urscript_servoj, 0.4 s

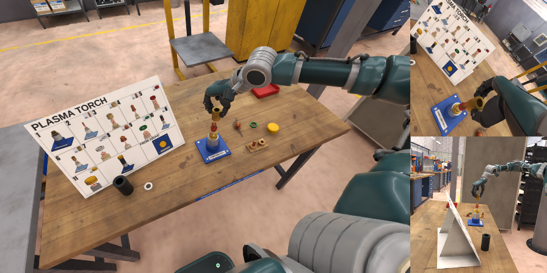R joints 113 74 -121 116 82 -44 16, 505 -244 219, -1 0 -100, 88 47 -1, 25, tips 14 27 124, 23 67 125, 6 67 125, -10 43 55, -22 42 51. Torso joints 761. Base. Head -24 53. Camera 121 -35 654, 55 -24 -80, -40 -92 0
servoj([1.9769, 1.2981, -2.1164, 2.0201, 1.4315, -0.7646, 0.2810])
rq_move(189)
set_thumb([0.014, 0.027, 0.124])
set_index([0.023, 0.067, 0.125])
set_middle([0.006, 0.067, 0.125])
set_ring([-0.010, 0.043, 0.055])
set_little([-0.022, 0.042, 0.051])
set_torso([0.761])
set_base([0.000, 0.000, 0.0000])
set_head([-0.4132, 0.9184])

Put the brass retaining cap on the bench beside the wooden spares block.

servoj([1.9567, 1.4016, -2.1407, 1.9780, 1.3213, -0.7644, 0.3903])
rq_move(228)
set_thumb([0.015, 0.043, 0.120])
set_index([0.022, 0.060, 0.123])
set_middle([0.006, 0.058, 0.122])
set_torso([0.764])
